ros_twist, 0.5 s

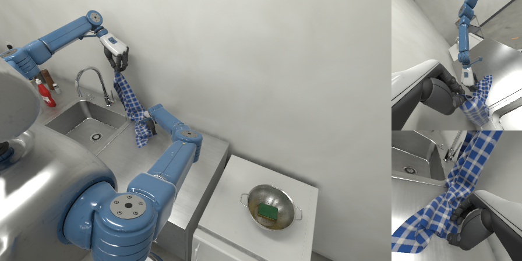R 798 260 82, 0 0 -100, 63 78 0, 34, tips 21 30 177, 34 85 178, 9 86 178, -14 57 94, -31 55 85. L 822 452 458, 0 -1 -100, 0 100 -1, 0, tips 23 -50 175, 34 -66 177, 8 -63 174, -14 -61 79, -31 -60 72. Camera -10 -437 1149, 63 29 -72, 45 -89 3

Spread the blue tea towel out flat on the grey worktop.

right_twist: {linear: {x: 0.006, y: 0.008, z: 0.000}, angular: {x: 0.00, y: 0.00, z: 0.00}}
right_gripper: {position: 0.010}
right_thumb: {thumb_x: 0.000, thumb_y: 0.000, thumb_z: 0.000}
right_index: {index_x: -0.001, index_y: -0.021, index_z: -0.001}
right_middle: {middle_x: 0.000, middle_y: -0.016, middle_z: 0.000}
right_ring: {ring_x: 0.000, ring_y: 0.000, ring_z: 0.000}
right_little: {little_x: 0.000, little_y: 0.000, little_z: 0.000}
left_twist: {linear: {x: 0.000, y: 0.000, z: 0.000}, angular: {x: 0.00, y: 0.00, z: 0.00}}
left_gripper: {position: 0.000}
left_thumb: {thumb_x: 0.000, thumb_y: 0.000, thumb_z: 0.000}
left_index: {index_x: 0.000, index_y: 0.000, index_z: 0.000}
left_middle: {middle_x: 0.000, middle_y: 0.000, middle_z: 0.000}
left_ring: {ring_x: 0.000, ring_y: 0.000, ring_z: 0.000}
left_little: {little_x: 0.000, little_y: 0.000, little_z: 0.000}
